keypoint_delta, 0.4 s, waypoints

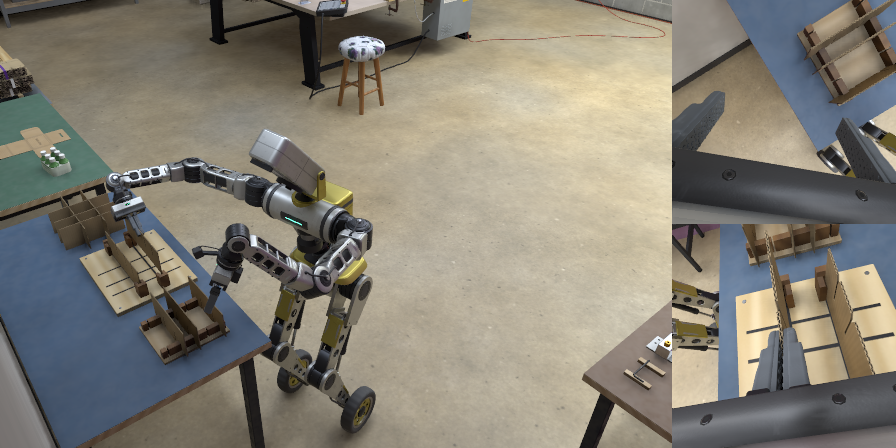R -714 1260 1716, 47 64 -61, -79 0 -61, 2. L -344 1110 1220, -40 92 -2, 10 6 99, 110. Base. Camera 1422, -1 58 81, 100 1 0

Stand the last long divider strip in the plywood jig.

R502515498495500497502500503 B500500500
